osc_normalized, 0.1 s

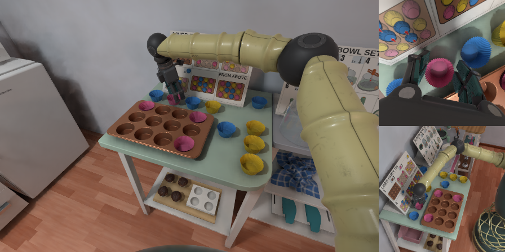R 821 188 846, 15 -22 -97, -82 -57 0, 63. Head 9 41. Camera 133 13 1264, 74 12 -66, 16 -99 0

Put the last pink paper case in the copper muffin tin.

[0.002, 0.000, 0.022, 0.000, 0.000, 0.000, -0.12, 0.000, 0.000]
